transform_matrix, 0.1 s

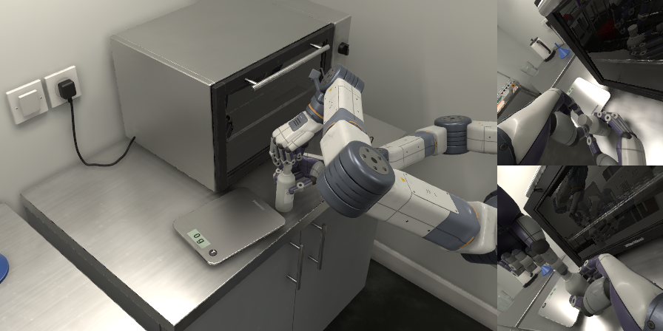R 507 337 75, -1 98 -20, 100 2 7, 33, tips 15 22 124, 22 70 125, 4 71 125, -12 69 122, -28 66 109. L 504 338 136, 0 0 -100, -40 -91 0, 7, tips 16 -32 123, 16 -63 124, 6 -45 63, -10 -43 56, -22 -42 51. Camera -187 1042 909, 60 -51 -62, -65 -76 0
right matrix: -0.068 0.998 -0.007 0.507 0.200 0.021 0.980 0.337 0.977 0.065 -0.201 0.075; gripper: 0.033; thumb: 0.015 0.022 0.124; index: 0.022 0.070 0.125; middle: 0.004 0.071 0.125; ring: -0.012 0.069 0.122; little: -0.028 0.066 0.109
left matrix: 0.915 -0.405 0.003 0.504 -0.405 -0.915 -0.004 0.338 0.004 0.002 -1.000 0.136; gripper: 0.007; thumb: 0.016 -0.032 0.123; index: 0.016 -0.063 0.124; middle: 0.006 -0.045 0.063; ring: -0.010 -0.043 0.056; little: -0.022 -0.042 0.051

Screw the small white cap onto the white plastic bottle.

right matrix: -0.068 0.998 -0.008 0.507 0.200 0.021 0.980 0.337 0.978 0.065 -0.201 0.075; gripper: 0.018; thumb: 0.017 0.065 0.106; index: 0.020 0.044 0.116; middle: 0.005 0.059 0.121; ring: -0.012 0.061 0.120; little: -0.028 0.067 0.109
left matrix: 0.914 -0.405 0.003 0.504 -0.405 -0.914 -0.003 0.338 0.004 0.002 -1.000 0.136; gripper: 0.000; thumb: 0.019 -0.061 0.110; index: 0.021 -0.032 0.110; middle: 0.006 -0.044 0.063; ring: -0.011 -0.042 0.056; little: -0.021 -0.041 0.052
